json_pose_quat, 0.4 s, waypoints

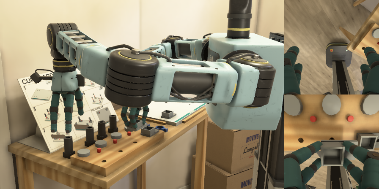R 360 -201 81, 0 0 -100, -49 -87 0, 34, tips 19 -23 130, 19 27 131, -19 26 131, -19 -24 131. L 513 123 208, 0 0 -100, 0 -100 0, 112, tips 19 66 131, 19 -66 131, -19 -66 131, -19 66 131. Base. Camera 263 955 512, 6 -96 -27, -100 -6 0
{"right": {"position": [0.360, -0.201, 0.081], "rotation": [0.001, -0.967, 0.255, -0.002], "gripper": 0.034, "thumb": [0.019, -0.023, 0.130], "index": [0.019, 0.027, 0.131], "middle": [-0.019, 0.026, 0.131], "ring": [-0.019, -0.024, 0.131]}, "left": {"position": [0.513, 0.123, 0.208], "rotation": [0.000, -1.000, 0.000, 0.001], "gripper": 0.112, "thumb": [0.019, 0.066, 0.131], "index": [0.019, -0.066, 0.131], "middle": [-0.019, -0.066, 0.131], "ring": [-0.019, 0.066, 0.131]}, "base": [0.000, 0.000, 0.000]}

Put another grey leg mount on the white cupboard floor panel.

{"right": {"position": [0.360, -0.201, 0.083], "rotation": [0.001, -0.967, 0.255, 0.000], "gripper": 0.019, "thumb": [0.019, 0.001, 0.120], "index": [0.019, -0.011, 0.113], "middle": [-0.019, -0.011, 0.112], "ring": [-0.019, 0.012, 0.112]}, "left": {"rotation": [0.000, -1.000, 0.000, 0.000]}, "base": [0.000, 0.000, -0.001]}
